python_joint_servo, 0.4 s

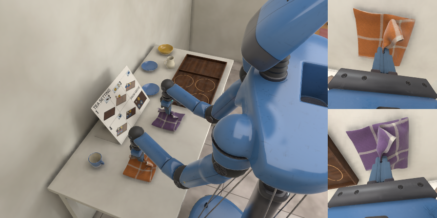R joints 19 17 83 -2 -99 -14, 516 -376 90, 0 -4 -100, 9 99 -4, 3. L joints -25 22 75 2 -96 26, 526 2 89, 0 -4 -100, -1 100 -4, 3. Torso joints 767. Base. Camera 85 705 1306, 27 -64 -72, -93 -37 -2
right.servo_j([0.333, 0.300, 1.446, -0.042, -1.733, -0.249])
right.gripper.move(0.003)
left.servo_j([-0.428, 0.387, 1.310, 0.039, -1.680, 0.447])
left.gripper.move(0.003)
torso.move(0.767)
base.move(0.000, 0.000, 0.000)

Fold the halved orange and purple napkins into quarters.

right.servo_j([0.431, 0.346, 1.234, -0.044, -1.561, -0.340])
right.gripper.move(0.006)
left.servo_j([-0.514, 0.476, 1.024, 0.041, -1.476, 0.525])
left.gripper.move(0.001)
